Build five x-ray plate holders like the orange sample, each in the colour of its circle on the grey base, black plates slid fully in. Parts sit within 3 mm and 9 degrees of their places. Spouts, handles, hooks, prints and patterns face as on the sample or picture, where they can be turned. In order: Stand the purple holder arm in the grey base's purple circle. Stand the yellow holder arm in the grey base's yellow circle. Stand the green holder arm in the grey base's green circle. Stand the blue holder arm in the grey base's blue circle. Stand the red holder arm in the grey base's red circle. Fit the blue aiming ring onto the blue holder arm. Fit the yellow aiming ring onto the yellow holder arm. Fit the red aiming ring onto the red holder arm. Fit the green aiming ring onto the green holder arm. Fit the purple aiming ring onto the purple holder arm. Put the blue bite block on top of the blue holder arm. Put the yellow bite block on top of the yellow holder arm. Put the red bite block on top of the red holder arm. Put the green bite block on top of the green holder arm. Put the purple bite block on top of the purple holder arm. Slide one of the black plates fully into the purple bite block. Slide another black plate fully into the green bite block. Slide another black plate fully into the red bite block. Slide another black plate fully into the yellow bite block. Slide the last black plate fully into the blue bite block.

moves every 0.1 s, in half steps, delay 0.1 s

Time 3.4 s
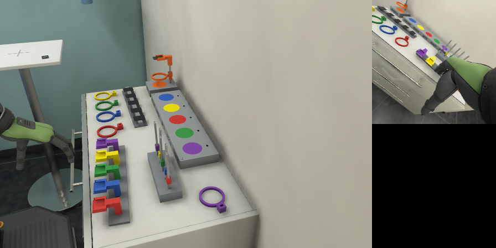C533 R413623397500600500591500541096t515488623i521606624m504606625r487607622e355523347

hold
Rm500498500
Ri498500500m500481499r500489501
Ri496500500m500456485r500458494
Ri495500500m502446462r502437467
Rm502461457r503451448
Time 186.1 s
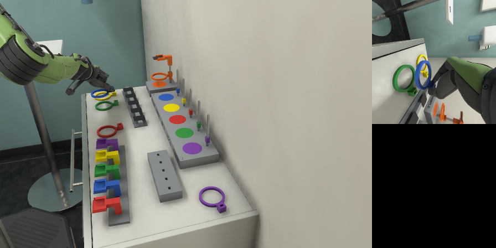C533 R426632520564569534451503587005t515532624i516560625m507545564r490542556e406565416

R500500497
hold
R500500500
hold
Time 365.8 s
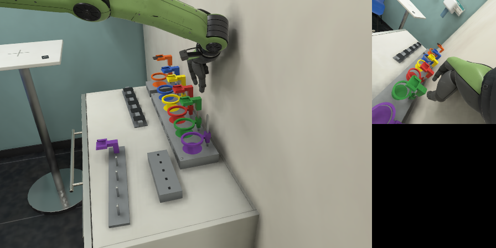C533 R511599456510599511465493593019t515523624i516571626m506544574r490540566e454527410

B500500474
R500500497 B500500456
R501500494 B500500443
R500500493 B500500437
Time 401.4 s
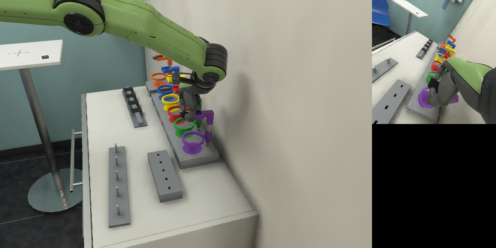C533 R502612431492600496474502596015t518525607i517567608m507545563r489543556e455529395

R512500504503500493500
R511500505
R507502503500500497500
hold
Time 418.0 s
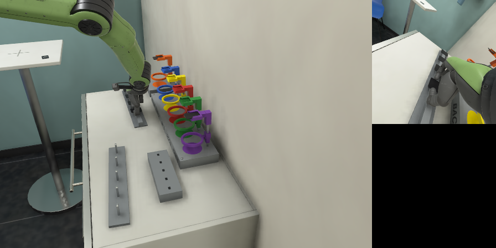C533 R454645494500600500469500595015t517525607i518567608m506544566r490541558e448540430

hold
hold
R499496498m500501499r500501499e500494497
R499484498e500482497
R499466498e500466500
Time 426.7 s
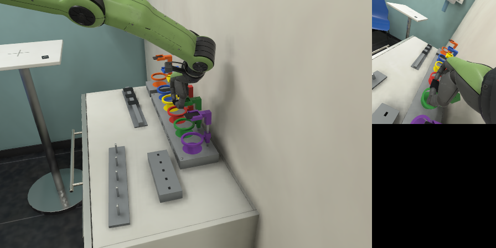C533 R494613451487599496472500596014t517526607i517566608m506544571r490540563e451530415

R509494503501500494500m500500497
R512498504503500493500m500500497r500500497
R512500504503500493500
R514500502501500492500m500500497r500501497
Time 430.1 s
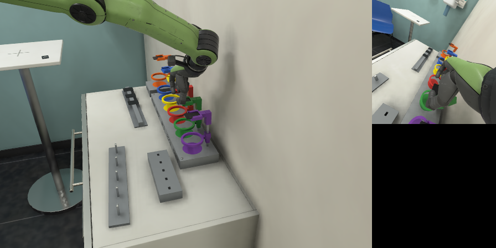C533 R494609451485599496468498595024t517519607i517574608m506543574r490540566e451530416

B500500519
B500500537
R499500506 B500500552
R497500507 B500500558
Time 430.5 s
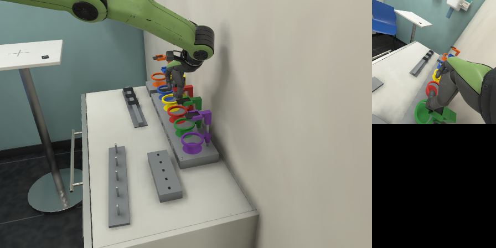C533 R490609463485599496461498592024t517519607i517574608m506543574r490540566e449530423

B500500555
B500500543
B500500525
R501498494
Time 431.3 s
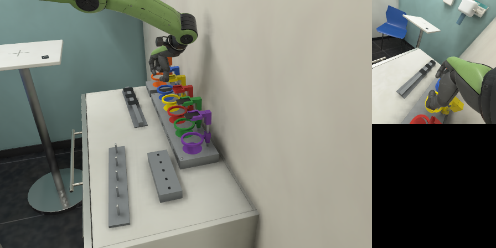C533 R477609488486599493447498585024t517519607i517574608m506543574r490540566e443530444

R485510510498500501500
R470522521496502501500
R457534532494502502500
R445540540494504499500
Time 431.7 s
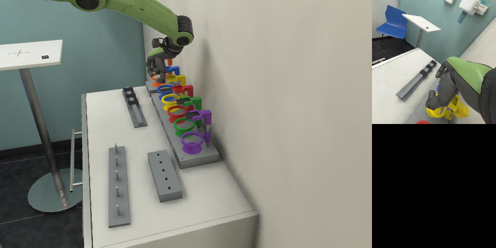C533 R472613492485598491448500586024t517519607i517574608m506543574r490540566e443529445

R440542544496506498500
R440542544498508497500
R444540542501510494500
R447538539503510493500
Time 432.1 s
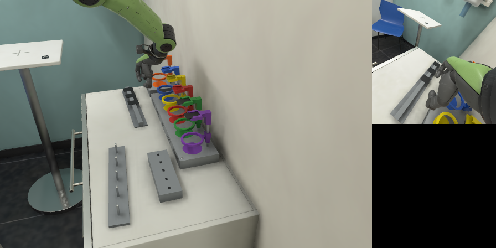C533 R460621500487598489452503588024t517519607i517574608m506543574r490540566e443527447

R451534534504512492500
R456528531504512492500
R466522524505512494500
R475514517504508495500
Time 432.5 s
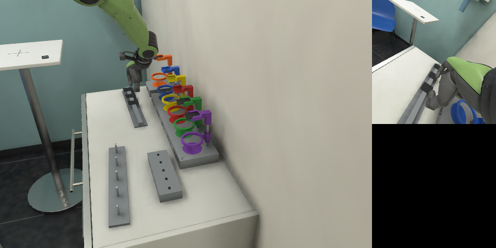C533 R450628507491599492460504592024t517519607i517574608m506543574r490540566e442527448

R486508507
R494502502502502499500
hold
R500500500500500500500
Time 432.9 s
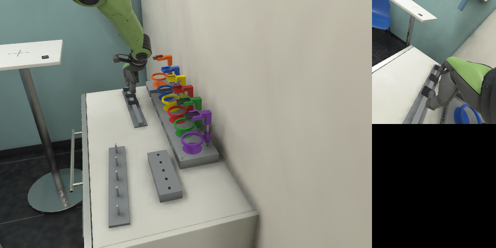C533 R448630509493600494463503593024t517519607i517574608m506543574r490540566e442527448

hold
R500510500e500510500
R500526500e500528500
R500540500e500540500
R500544500e500544500
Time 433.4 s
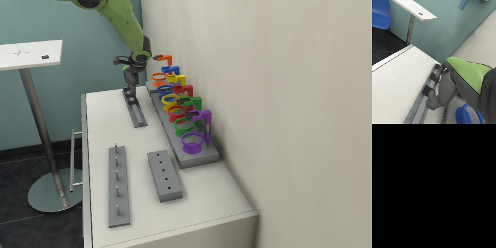C533 R448633509493600494463503593024t517519607i517574608m506543574r490540566e442530448

R500538500e500538500
R500522500e500524500
hold
hold
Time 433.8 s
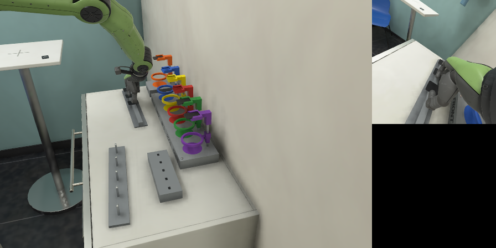C533 R448641509493600494463503593024t517519607i517574608m506543574r490540566e442538448

hold
hold
R500500500
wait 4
R500504500502502499500
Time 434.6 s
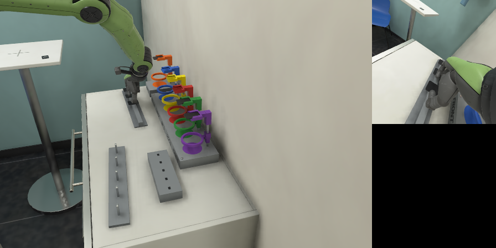C533 R448640509493600494463503593024t517519607i517574608m506543574r490540566e442538448

R500510500504502495500
R499514498505504494500
R499518498507506493500
R500516500507506493500
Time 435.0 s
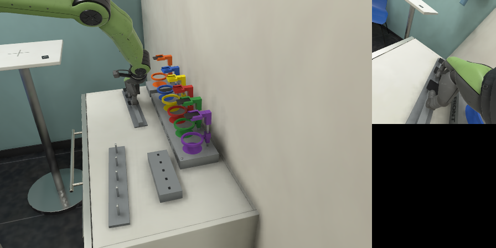C533 R448643509496600497465502594024t517519607i517574608m506543574r490540566e443539446

R500512500505504494500
hold
hold
hold
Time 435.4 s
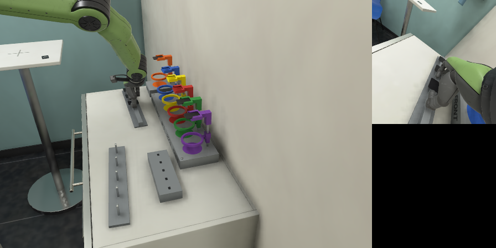C533 R448645509500600500468500595024t517519606i517574607m506543574r490540566e443541443

Rt500505500i500495500
hold
Rt500504500
Rt500503500i500496500
Ri500496500
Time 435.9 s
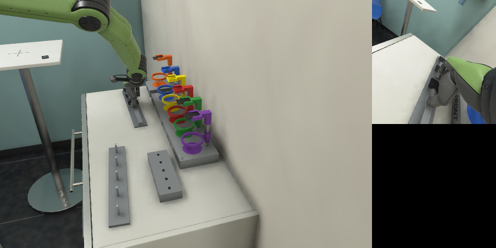C533 R448645509500600500468500595017t517524606i517569607m506543574r490540566e443541443

Rt501502500i501496500
Rt501500500i500500501
R500500500500502500500t500501499i500498499
Rt500503499i500496499m500500497r500500497
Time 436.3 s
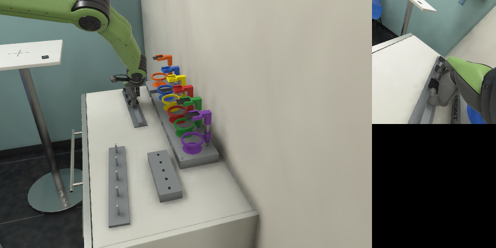C533 R448645509500600500468500595015t517525606i518567608m506543574r490540566e443541444

Rt500504498i501495498
Rt500505498i501494498m500500497r500500497
Rm500500497r500500497
Rm500500497
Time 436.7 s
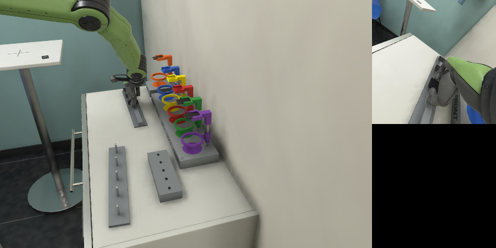C533 R448645509499600500469500595015t517525606i517567608m506543571r490540563e443541444

Rm500500497r500500497
hold
Rm500500497r500501497
hold
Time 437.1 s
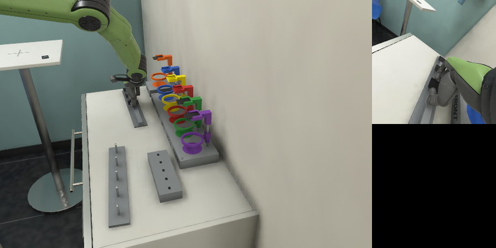C533 R448645509499600500469500595015t517525606i517567608m506543567r490540558e443541444

Rm500500497r500501498
hold
hold
R499496498m500501499r500502499
R499484498e500482500
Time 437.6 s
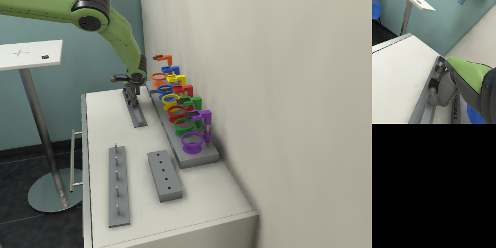C533 R448645509499600500469500595015t517525606i517567608m506543564r490541556e443541443

R500466500e500466500
R499452498e501454504
R499446498e499450506
R499450498e500452503
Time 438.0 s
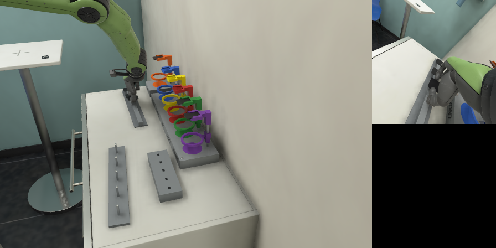C533 R449638509499600500469500595015t517526606i517567608m506544563r490543556e443535444

R499462498e500462497
R498480497e499478496
hold
hold
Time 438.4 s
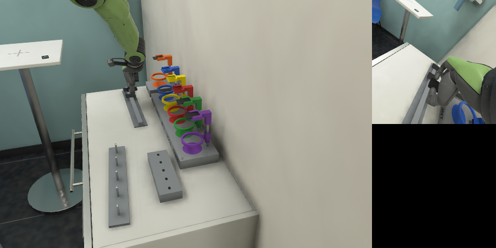C533 R448630509500600500469500595015t517526606i517567608m506544563r490543556e443527443

hold
hold
R509496492497496502500
R518490480495492506500
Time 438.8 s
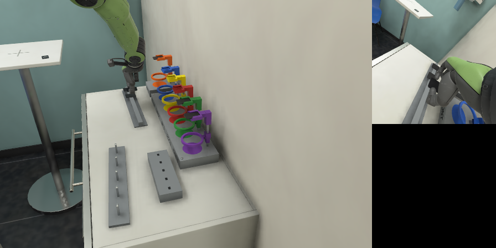C533 R448631509500600500469500595015t517526606i517567608m506544563r490543556e443527443

R528484471491490511500
R534480462489488512500
R538476454489490515500
R541472450489492515500
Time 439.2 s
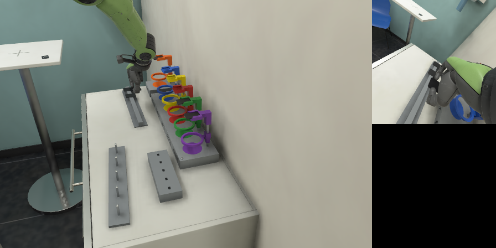C533 R454627503493600494462503592015t517526606i517567608m506544563r490543556e443525444

R544468445491494516500
R548466440493498515500
R552464435496500515500
R552460432499502513500t498504498i501493497m500501500
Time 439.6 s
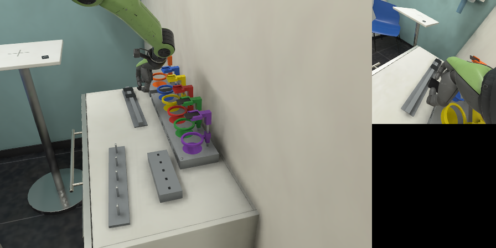C533 R463621491482598487458504591015t517526606i517567608m506544563r490543556e443526442

R556460430502506510500
R554462431505510507500
R550472443503510500500
R545482459503510493500
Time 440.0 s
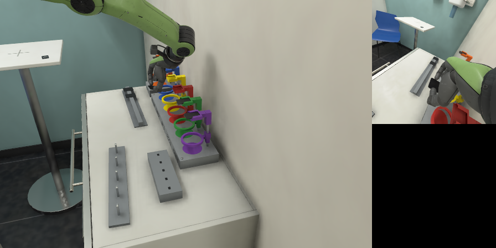C533 R477611474474596491463499593015t516526607i517567608m506545563r490543556e443531435

R535492483503508491500
R523502498504508492500
R511502505
hold
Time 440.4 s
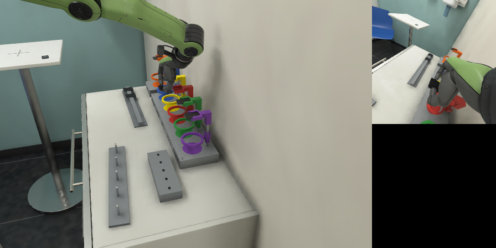C533 R483610471479598495468498595015t516526607i517567608m506545563r490543556e443533434

hold
R500500500
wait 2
R503502498499500498500
R508504497499502496500
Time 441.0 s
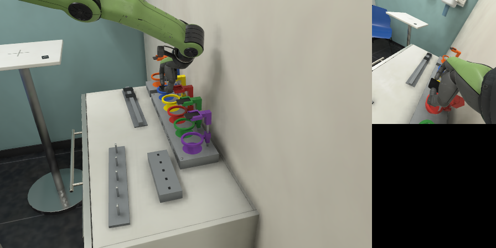C533 R484610471480598495469499595015t516526607i517567608m506545563r490543556e443533434

R507504500499502496500
R506504501499502496500
R507506503499502496500t500504498
R507508503499504496500
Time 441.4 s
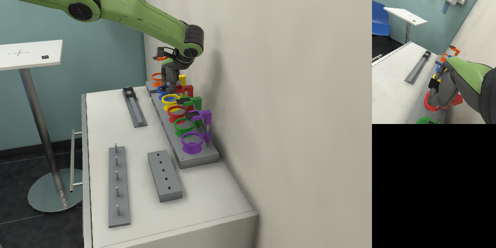C533 R485611471483598494470500595015t516526607i517567608m506545563r490543556e443533434

R506506501500504497500
R506502501502502496500
R507500503502500496500
R507498503502500496500
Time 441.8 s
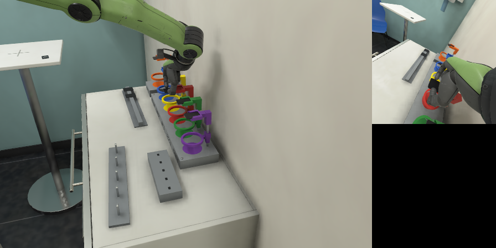C533 R487612471486599495472500596015t516526607i517567608m506545563r490543556e443533433

R507496503500500497500
R507496503500500497500
R507496503500500497500
R509496503501500494500
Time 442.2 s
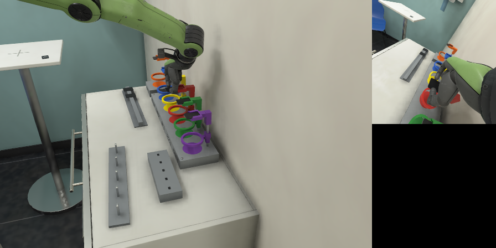C533 R489612472488599496472501596015t516526607i517567608m506545563r490543556e443533434

R509498503501500494500
R509500503501500494500
R512500504503500493500
R512500504503500493500
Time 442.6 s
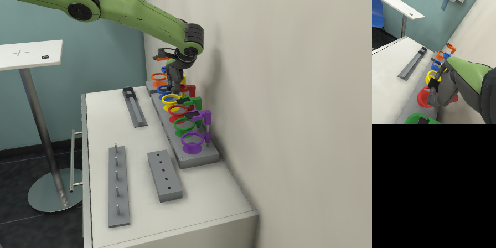C533 R490612473492600497472501596015t517525607i517567608m506545563r490543556e443533434

R508500501
hold
hold
hold
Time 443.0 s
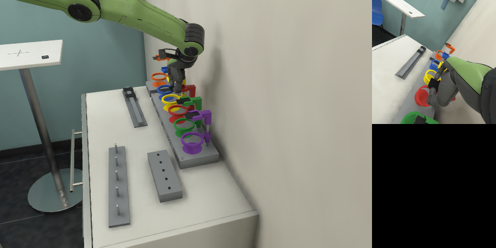C533 R492612473494600498472500596015t517525607i517567608m506545563r490543556e443533434

hold
R497500500t499508497i502490496
R493502497500498503500t499510496i502488494e500502500
R492504496499498506500
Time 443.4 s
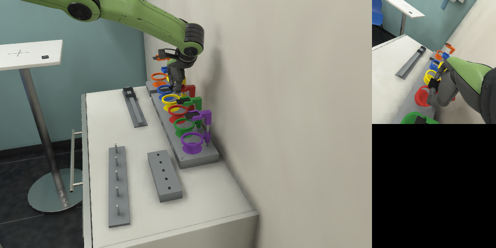C533 R491611473494600498472500596015t517525607i518567608m506545563r490543556e443533434

R492506499t500509497i502490496
R493504500500500503500t501503499i501497499
Rt500499500i500501500
Rt500497500i499502500
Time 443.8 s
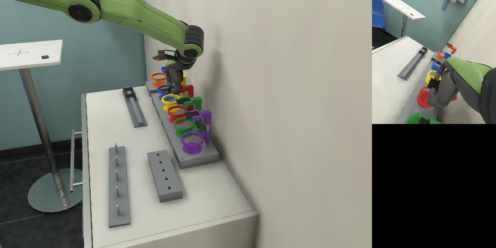C533 R490613473491600497471500596015t517525607i518567608m506545563r490543556e443533434

R499500498t499496500i499504500
R493502497500500503500t500497500i500504500m500499504r500499503
R488502496499500506500t501505500i501495500m500498511r500497510
R488502496499500506500t501506499i501495500
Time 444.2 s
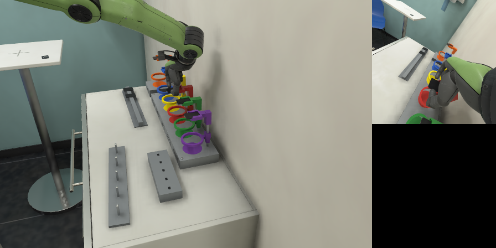C533 R489613472490599497471500596020t517522607i517571608m506544566r490542558e443533434

R491502497498500504500i500495500
Rt500500499i500498499
Rt500504498i501494497m500500499r500500499
R503496500t501509496i502490495m500500497r500500497
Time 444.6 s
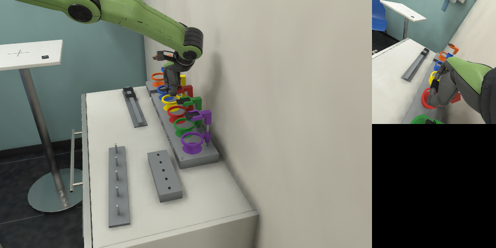C533 R487613472487599496471500596015t517525607i517566608m506543574r490540565e443533433

R506494501500500497500t501511496i502489495
R507492503t501512496i502488495m500500497r500500497
R508492504502500496500m500500497r500500497
R509496503502500496500m500500497
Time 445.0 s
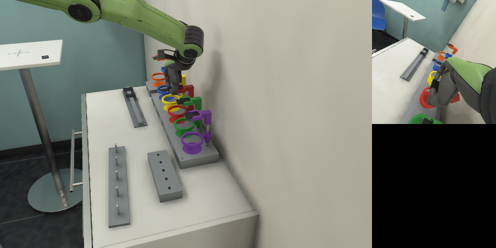C533 R489612472489599496471500596014t517525607i517566608m506543570r490540562e443533434

R509498503503500493500t501512495m500500497r500501497
R512498504501500492500
R515500504501500492500m500500497r500501497
R517500503501500492500
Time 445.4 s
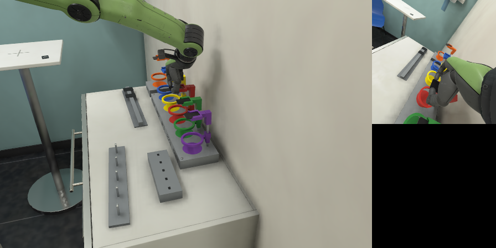C533 R490612473493600498471500596014t518525607i518566608m506543567r490541558e443533434

R515500504503500493500
R507500503502500499500m500501498r500501499
R499500498500500503500
R495502496498500504500
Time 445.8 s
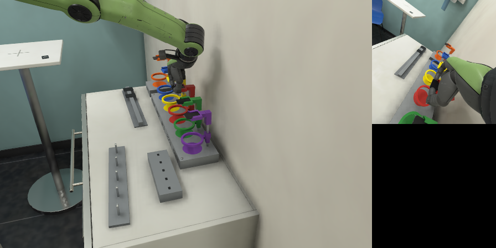C533 R492612473495600499471500596015t518525607i518566608m506544563r490542556e443533434

R493502497t499509496i501491496
R494500499500500503500t500503499i500497499
Rt500499500i500501500
Rt500497500i500502500
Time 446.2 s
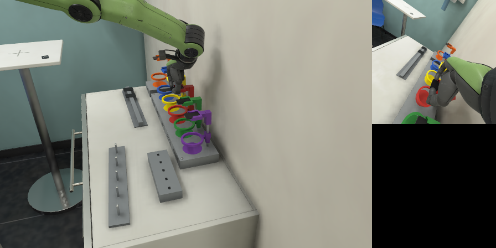C533 R491612473493600498471500596015t518525608i517566608m506544563r490542556e443533434

Rt500496500i500504500
Rt500496500i500506500m500499503r500499503
Rt499498499m500500506r500499505
Ri499502499m500499507r500498506
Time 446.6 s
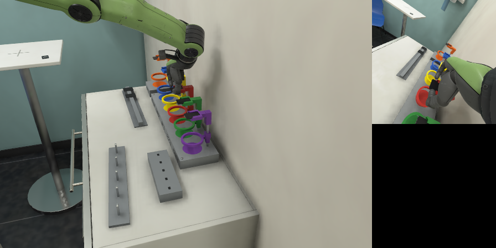C533 R491612473493600498471500596021t518521607i517571608m506544565r490542558e443533434

Rm500500506r500499506
Rm500500505
Rt500501500r500500503
hold
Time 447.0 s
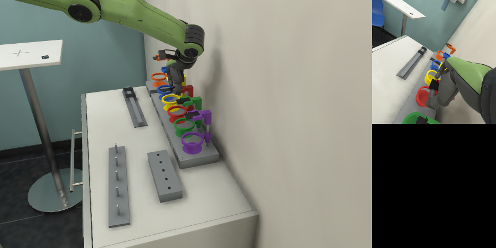C533 R491612473493600498471500596022t517521606i517572607m506543573r490540565e443533434

hold
hold
R493494497497496502500
R484486501493492507500m500500501
R464486522494488512500
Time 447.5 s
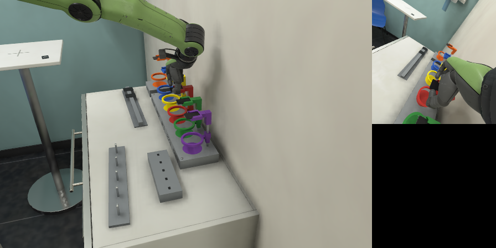C533 R490611472492600496469501595021t517521606i517572607m506543574r490540566e443533434

R447494547493488515500t500498500i500502500
R438502565492490513500
R434506573494490509500
R433508576495492506500
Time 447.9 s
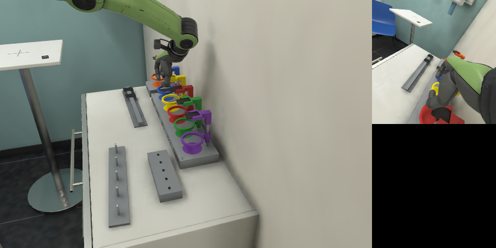C533 R478611483483598490461503592024t517520606i517574607m506543575r490540566e443528439

R433510576497494502500
R434510577
R434510577500498497500
R434510577502500496500
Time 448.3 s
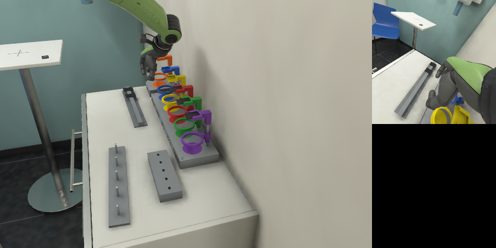C533 R462613502482598486457505590024t517520607i517574607m506543575r490540566e442522449

R433510576505502494500
R437508573509504492500
R440506568509506489500
R451504556509506489500
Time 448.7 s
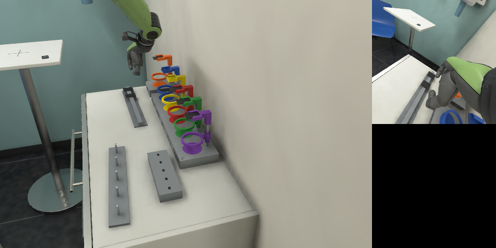C533 R450615516487599490459504591024t517520607i517574607m506543575r490540566e441519454

R464502540509506492500
R480500521
hold
hold
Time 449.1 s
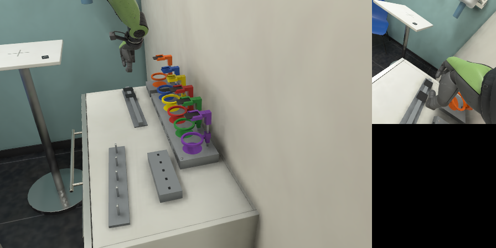C533 R443616523492600495462502593024t517520607i517574607m506543575r490540566e440517457

hold
R500504500
R500514500e500516500
R500530500e500530500
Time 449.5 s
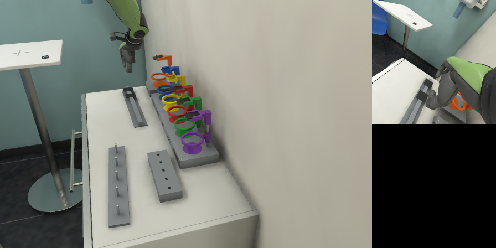C533 R444616523492600495462501593024t517520607i517574607m506543575r490540566e440517457

R500544500e500542497
R500554500e502548496
R501556502e502548496
R500552503e500546497
